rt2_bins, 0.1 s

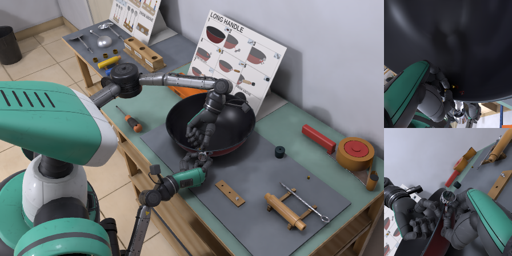R 500 127 85, 53 85 -3, 85 -53 -3, 0, tips 17 37 106, 19 55 109, 6 44 67, -10 42 60, -21 40 54. L 499 130 88, -51 -78 -37, 34 -58 74, 0, tips 18 -36 105, 19 -55 108, 7 -43 68, -9 -40 60, -21 -40 55. Base. Camera 297 -659 952, 17 71 -68, 95 -30 -8

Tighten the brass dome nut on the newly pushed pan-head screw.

0 128 128 128 128 128 128 255 128 128 128 128 128 128 128 128 128 128 128 128 128 128 128 128 128 128 110 98 115 255 128 128 128 128 128 128 128 128 127 128 128 128 128 127 127 128 128 128
